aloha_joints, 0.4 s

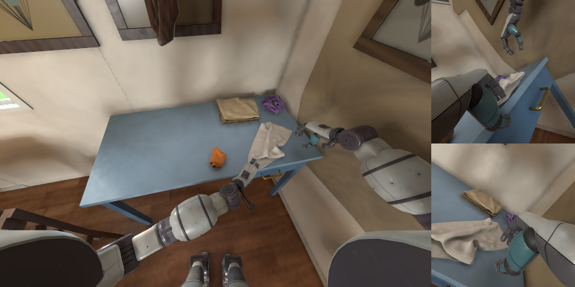R joints 1 59 -1 109 53 -45 7, 594 -464 944, 19 5 -98, 96 21 20, 49, tips 21 23 153, 30 93 155, 5 93 154. L joints 16 18 -62 105 -39 -36 59, 477 -203 803, 49 -32 -81, -68 44 -59, 41, tips 21 -27 153, 30 -88 155, 6 -89 154. Torso joints 569. Base. Head 0 52. Camera 101 0 1542, 61 0 -79, 0 -100 0
[0.274, 0.310, -1.084, 1.832, -0.678, -0.630, 1.034, 0.34, 0.021, -0.027, 0.153, 0.030, -0.088, 0.155, 0.006, -0.089, 0.154, 0.014, 1.023, -0.016, 1.911, 0.931, -0.793, 0.120, 0.41, 0.021, 0.023, 0.153, 0.030, 0.093, 0.155, 0.005, 0.093, 0.154, 0.569, 0.000, 0.000, 0.000, 0.001, 0.909]

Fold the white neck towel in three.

[0.068, 0.204, -0.882, 1.734, -1.322, -0.324, 1.437, 0.29, 0.021, -0.031, 0.153, 0.030, -0.082, 0.154, 0.006, -0.084, 0.154, 0.016, 1.023, -0.017, 1.910, 0.930, -0.795, 0.120, 0.41, 0.021, 0.024, 0.153, 0.030, 0.092, 0.155, 0.005, 0.093, 0.154, 0.569, 0.000, 0.000, 0.000, 0.003, 0.909]
